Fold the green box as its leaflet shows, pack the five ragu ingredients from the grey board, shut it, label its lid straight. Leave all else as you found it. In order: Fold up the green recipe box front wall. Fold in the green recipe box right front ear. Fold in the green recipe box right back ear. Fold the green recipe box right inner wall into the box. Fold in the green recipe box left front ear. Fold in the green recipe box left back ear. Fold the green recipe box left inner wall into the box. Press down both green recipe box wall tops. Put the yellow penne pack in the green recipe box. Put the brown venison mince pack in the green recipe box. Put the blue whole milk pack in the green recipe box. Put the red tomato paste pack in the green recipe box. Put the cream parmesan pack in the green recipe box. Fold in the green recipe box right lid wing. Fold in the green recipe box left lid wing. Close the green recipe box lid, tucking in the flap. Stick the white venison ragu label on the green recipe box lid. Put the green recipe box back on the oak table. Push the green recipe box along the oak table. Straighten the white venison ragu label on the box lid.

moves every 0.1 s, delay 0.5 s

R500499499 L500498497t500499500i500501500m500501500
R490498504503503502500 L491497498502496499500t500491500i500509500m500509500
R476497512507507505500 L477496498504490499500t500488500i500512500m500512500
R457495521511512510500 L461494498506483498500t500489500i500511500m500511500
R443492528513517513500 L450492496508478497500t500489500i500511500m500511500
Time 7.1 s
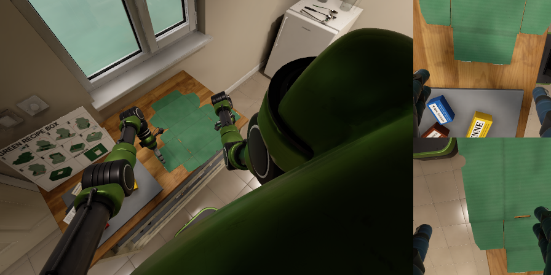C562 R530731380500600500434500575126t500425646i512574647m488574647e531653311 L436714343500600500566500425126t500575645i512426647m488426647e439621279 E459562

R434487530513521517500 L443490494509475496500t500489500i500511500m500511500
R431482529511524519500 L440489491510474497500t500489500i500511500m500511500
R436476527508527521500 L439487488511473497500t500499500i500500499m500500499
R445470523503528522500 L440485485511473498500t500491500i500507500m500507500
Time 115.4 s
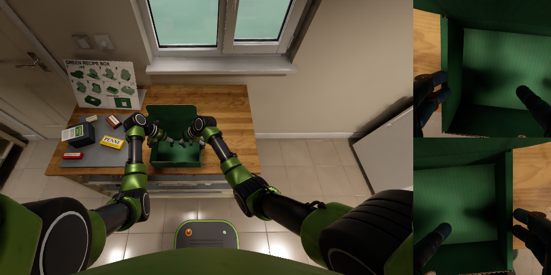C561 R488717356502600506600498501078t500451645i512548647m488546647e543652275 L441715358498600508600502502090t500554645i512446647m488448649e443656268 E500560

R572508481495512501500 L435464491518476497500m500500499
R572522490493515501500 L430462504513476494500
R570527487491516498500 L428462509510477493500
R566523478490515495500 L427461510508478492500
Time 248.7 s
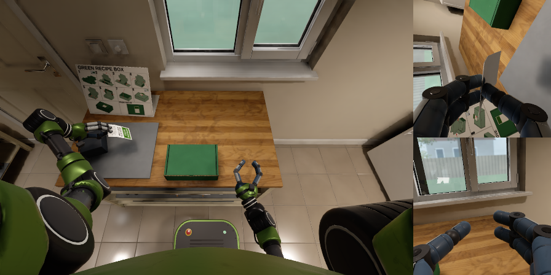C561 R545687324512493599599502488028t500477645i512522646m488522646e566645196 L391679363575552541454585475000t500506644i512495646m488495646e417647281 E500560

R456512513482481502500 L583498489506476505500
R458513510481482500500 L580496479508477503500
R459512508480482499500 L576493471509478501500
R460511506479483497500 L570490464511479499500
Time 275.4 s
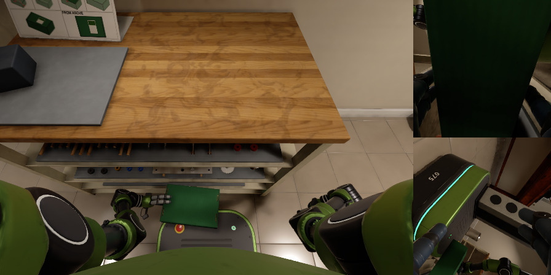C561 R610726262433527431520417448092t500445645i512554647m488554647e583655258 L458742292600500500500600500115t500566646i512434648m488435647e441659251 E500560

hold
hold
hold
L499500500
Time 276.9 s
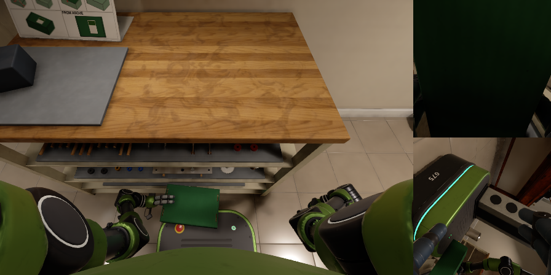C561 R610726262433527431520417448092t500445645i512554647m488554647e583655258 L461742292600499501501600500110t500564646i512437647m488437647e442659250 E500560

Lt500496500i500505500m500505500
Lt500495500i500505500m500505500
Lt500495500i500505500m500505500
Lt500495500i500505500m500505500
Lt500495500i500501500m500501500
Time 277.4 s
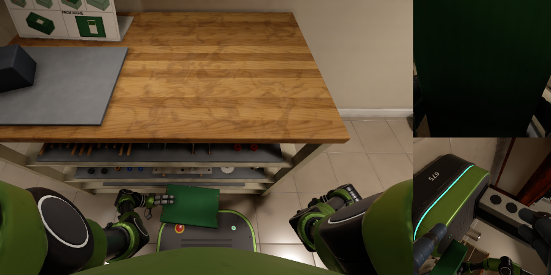C561 R610726262433527431520417448092t500445645i512554647m488554647e583655258 L461742292600499501501600500097t500558646i512444647m488444647e442659250 E500560

L500500500t500495500
Lt500495500i500499500m500499500
Lt500495500
Lt500495500i500506501m500505501
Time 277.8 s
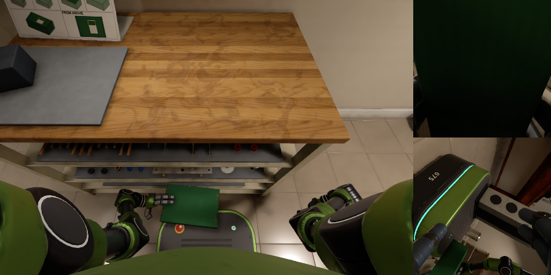C561 R610726262433527431520417448092t500445645i512554647m488554647e583655258 L461742292600499501501600500087t500553646i512449646m488449646e442659250 E500560

Lt500484499i500516500m500516500
Lt500473496i500525499m500525499
Lt500470494i500525498m500525498
Lt500468493i500527497m500526497
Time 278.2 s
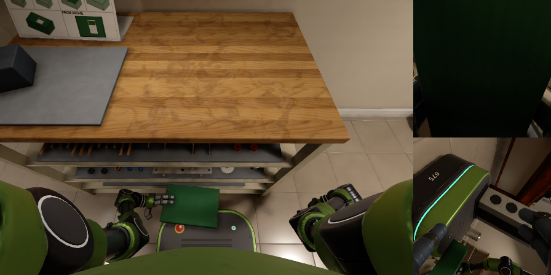C561 R610726262433527431520417448092t500445645i512554647m488554647e583655258 L461742292600499501501600500083t500548646i512448646m488448646e442659250 E500560

hold
hold
hold
hold
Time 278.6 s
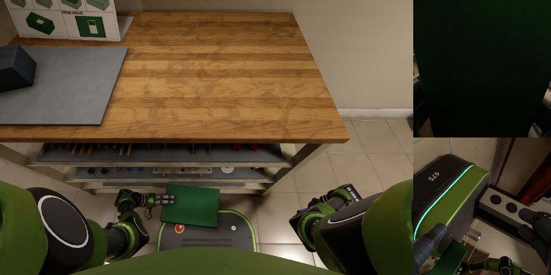C561 R610726262433527431520417448092t500445645i512554647m488554647e583655258 L461742292600499501501600500075t500545645i512452647m488453647e442659250 E500560

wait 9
L499497500
L499494500
L499491500
L500488499
L500486499
L500484499
L500483499
L500481500
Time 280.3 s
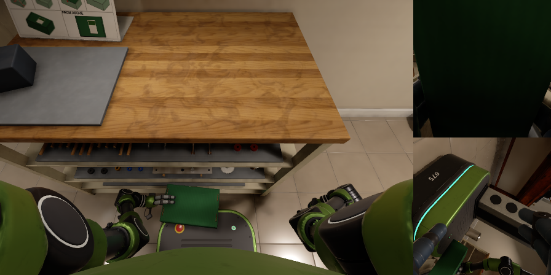C561 R610726262433527431520417448092t500445645i512554647m488554647e583655258 L460741292600500501500600500075t500545645i512452647m488453647e443659249 E500560

L500481500
L500481500
hold
L500492499
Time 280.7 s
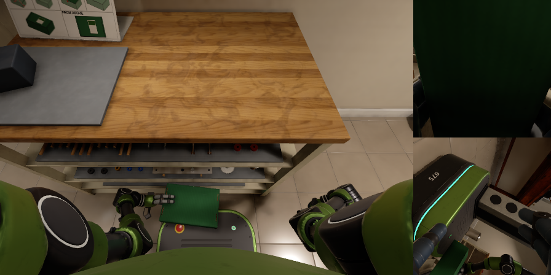C561 R610726262433527431520417448092t500445645i512554647m488554647e583655258 L460737292600501501499600500075t500545645i512453647m488454647e447659245 E500560

hold
hold
hold
E502500
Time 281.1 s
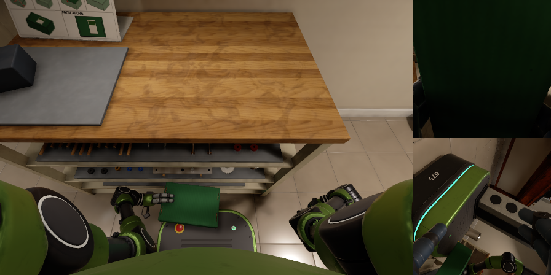C561 R610726262433527431520417448092t500445645i512554647m488554647e583655258 L460731292600501501499600500075t500545645i512453647m488454647e450659242 E500560

E514500
E538498
E569496
E601494
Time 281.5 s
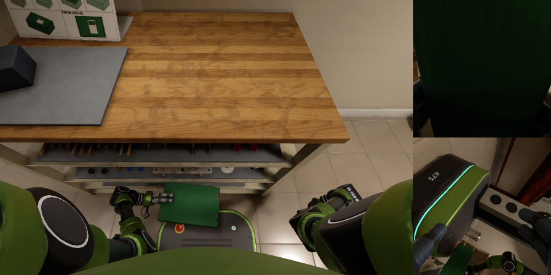C561 R610726262433527431520417448092t500445645i512554647m488554647e583655258 L460731292600501501499600500075t500545645i512453647m488454647e450659241 E500560

E628493
E649492
E661491
E663490
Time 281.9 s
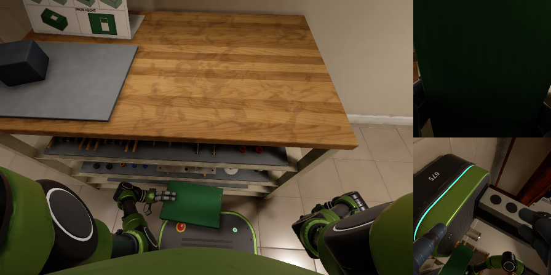C560 R613726249425527440513417446092t500445645i512554647m488554647e585655248 L468731297599501488499600500075t500545645i512453647m488454647e452659248 E507560

E656491
E640492
E616493
E585495
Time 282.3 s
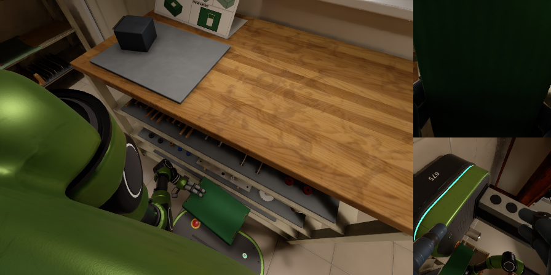C558 R604726186404527491482417448092t500445645i512554647m488554647e580656199 L509731305577501436499600501075t500545645i512453647m488454647e468660273 E540558

E551497
hold
hold
hold
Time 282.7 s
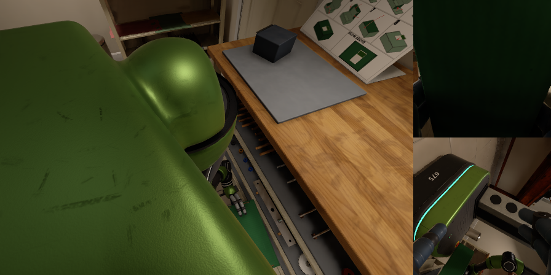C556 R553727133419527553453417471092t500445645i512554647m488554647e543656158 L553732285520501402500600501075t500545645i512453647m488454647e501661285 E579555

hold
hold
hold
E499500
